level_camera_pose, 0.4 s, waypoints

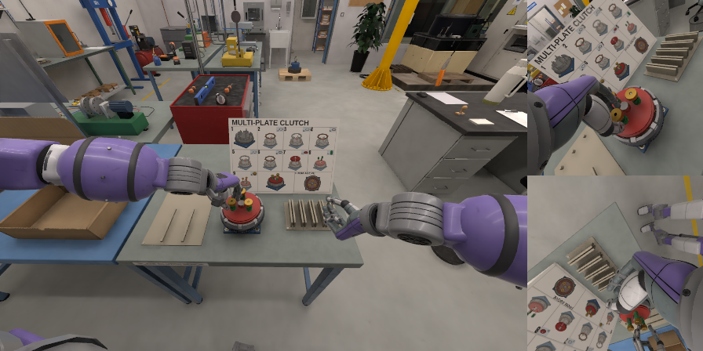R 185 416 292, -38 33 87, -3 93 -36, 14, tips 14 23 124, 24 50 125, 7 52 125, -10 43 56. L -103 455 341, 0 100 -1, -49 -1 -87, 28, tips 15 -25 124, 24 -68 125, 7 -68 126, -10 -40 66. Base. Head 14 45. Camera 1437, 0 70 71, 100 0 0
R546604323462533587497593464014t500500500i500500500m500500500r500500500 L474614335500600499451499413028t500500500i500500500m500500500r500500500 B500500500 E500500

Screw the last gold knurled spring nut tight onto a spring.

R546604323463533587497593464014i500500501r500499501 L474614336500600499539500408029i501500500
